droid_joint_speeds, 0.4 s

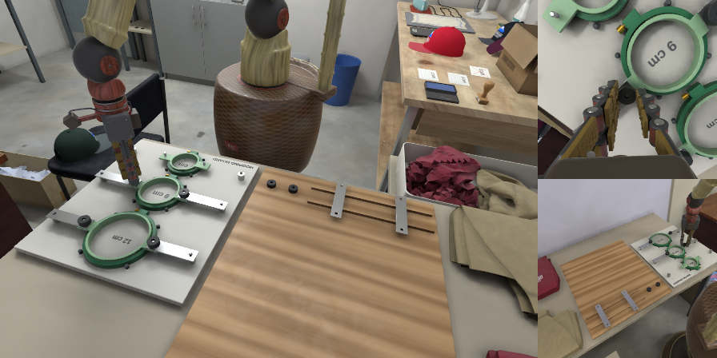R joints 0 16 34 97 0 32 -158, 555 1 63, 1 0 -100, 37 93 0, 22. Torso joints 214. Base. Camera 832 615 559, -62 -45 -64, -61 79 4

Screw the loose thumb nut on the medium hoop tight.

[0.00, 0.00, 0.00, -0.01, 0.01, 0.00, 2.22, 0.87, 0.000, 0.000, 0.000, 0.000]
